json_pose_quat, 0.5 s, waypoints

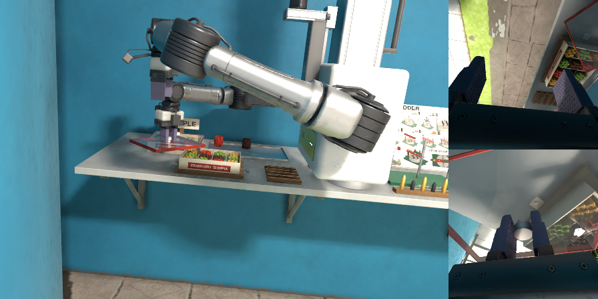R 533 -313 100, 1 2 -100, -69 -73 -2, 23. L 513 -71 286, 0 0 -100, 0 -100 0, 94. Base. Camera 292 997 407, 2 -97 -24, -100 -4 8
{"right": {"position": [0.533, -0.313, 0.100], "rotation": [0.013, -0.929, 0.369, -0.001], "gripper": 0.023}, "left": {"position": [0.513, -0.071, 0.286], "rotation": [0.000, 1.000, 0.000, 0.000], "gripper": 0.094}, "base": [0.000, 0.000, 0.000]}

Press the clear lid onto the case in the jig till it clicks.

{"right": {"position": [0.420, -0.313, 0.099], "rotation": [0.019, -0.781, 0.625, 0.002], "gripper": 0.000}}
